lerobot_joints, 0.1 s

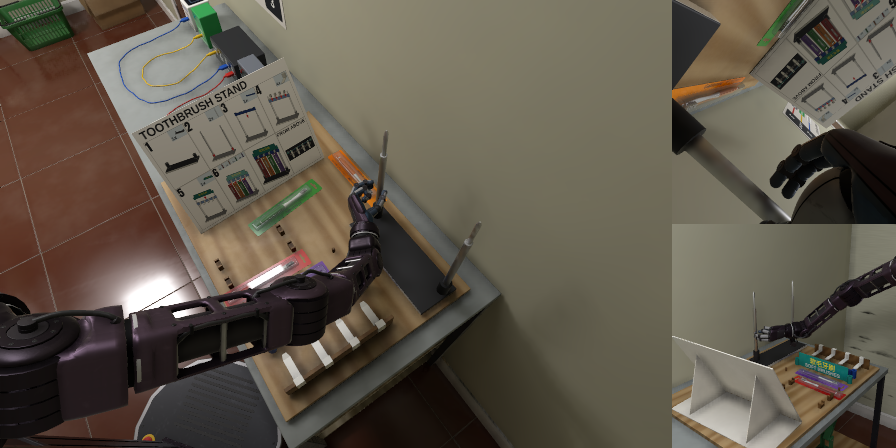R joints 49 46 -97 38 -111 -51 112, 630 -407 157, 92 -38 3, 38 92 -1, 26, tips 12 19 104, 21 58 105, 5 58 105, -9 36 47, -18 35 43. Torso joints 812. Base. Camera 96 -491 893, 49 17 -86, 28 -96 -4
{"j1.pos": 49.4, "j2.pos": 45.7, "j3.pos": -96.7, "j4.pos": 37.9, "j5.pos": -111.4, "j6.pos": -50.7, "j7.pos": 112.3, "grip.pos": 33, "thumb_x.pos": 12.3, "thumb_y.pos": 19.0, "thumb_z.pos": 104.2, "index_x.pos": 20.7, "index_y.pos": 57.7, "index_z.pos": 105.1, "middle_x.pos": 5.3, "middle_y.pos": 58.0, "middle_z.pos": 105.2, "ring_x.pos": -8.6, "ring_y.pos": 35.9, "ring_z.pos": 47.4, "little_x.pos": -18.3, "little_y.pos": 34.7, "little_z.pos": 43.1, "t1.pos": 812.0, "forward.pos": 0.0, "left.pos": 0.0, "turn_left.pos": 0.0}

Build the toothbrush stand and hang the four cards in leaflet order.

{"j1.pos": 46.6, "j2.pos": 56.8, "j3.pos": -92.2, "j4.pos": 61.1, "j5.pos": -104.7, "j6.pos": -46.0, "j7.pos": 97.2, "grip.pos": 40, "thumb_x.pos": 12.3, "thumb_y.pos": 16.9, "thumb_z.pos": 104.1, "index_x.pos": 20.7, "index_y.pos": 61.8, "index_z.pos": 105.1, "middle_x.pos": 5.3, "middle_y.pos": 62.7, "middle_z.pos": 104.9, "ring_x.pos": -8.7, "ring_y.pos": 34.1, "ring_z.pos": 50.3, "little_x.pos": -17.7, "little_y.pos": 33.2, "little_z.pos": 46.1, "t1.pos": 812.1, "forward.pos": 0.0, "left.pos": 0.1, "turn_left.pos": 0.0}
